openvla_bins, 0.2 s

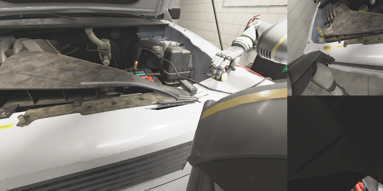R 290 -73 495, -25 87 42, -85 1 -52, 30, tips 12 17 104, 17 59 105, 4 59 105, -10 56 102, -23 55 92. L -138 -41 61, 15 88 46, 86 12 -50, 81, tips 13 10 103, 18 -89 104, 3 -89 105, -11 -90 102, -24 -88 86. Camera 1167, 0 -84 -54

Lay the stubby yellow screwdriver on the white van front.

130 139 134 128 125 125 45 128 128 128 128 128 128 128 128 128 128 128 128 128 128 128 128 128 128 128 128 128 255 128 128 128 128 128 128 128 128 128 128 128 128 128 128 128
